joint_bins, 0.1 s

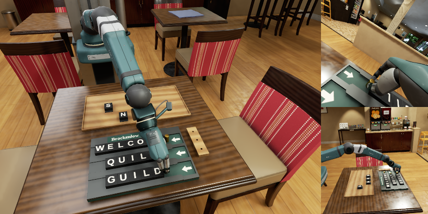R joints -8 68 51 17 18, 847 134 802, 11 20 -97, 99 -11 9, 2, tips 16 35 124, 16 60 125, 7 45 63. Torso joints 556. Camera 1182 -1 1328, -74 25 -62, 32 95 1

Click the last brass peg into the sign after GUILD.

128 130 127 128 128 0 128 128 128 128 128 128 128 128 128 128
